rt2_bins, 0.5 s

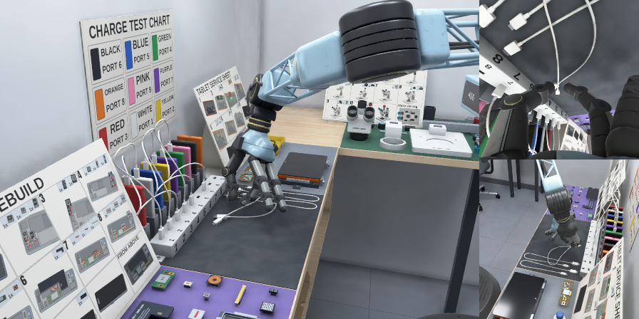R 722 -33 54, 24 28 -93, -76 66 0, 16, tips 0 -21 176, 30 123 159, 0 19 178, -30 125 157. Base. Camera 640 1054 574, 7 -93 -36, -100 -8 1

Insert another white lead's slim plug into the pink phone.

0 134 133 109 128 128 128 229 128 128 128 128 128 128 128 128 128 128 128 128 128 128 128
